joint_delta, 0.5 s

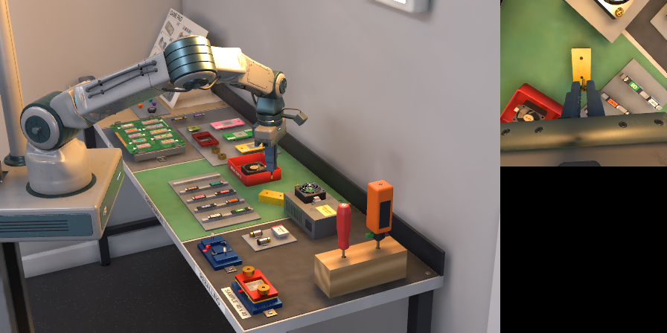R joints 21 63 64 98 116 -63 87, 564 185 105, 0 0 -100, -37 -93 0, 8. Torso joints 586. Base. Camera 556 -1690 943, -2 91 -41, 100 1 -3

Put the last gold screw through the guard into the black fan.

R531516516331545410380497 B500500500
